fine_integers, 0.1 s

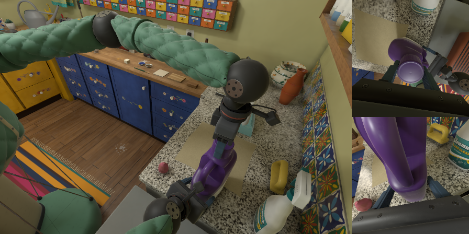R 827 -311 84, 70 44 -56, 53 -85 0, 84. L 877 -279 267, 0 0 -100, -69 -72 0, 56. Camera 660 -535 639, 21 72 -66, 97 -24 5
82656,-31091,8426,-24672,-7010,-13092,8427,87660,-27934,26722,-29154,11687,-26,5603

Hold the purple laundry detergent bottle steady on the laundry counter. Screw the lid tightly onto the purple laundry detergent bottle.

82666,-30984,8344,-24730,-7045,-13065,7448,87754,-28027,26539,-25427,18506,2,4690
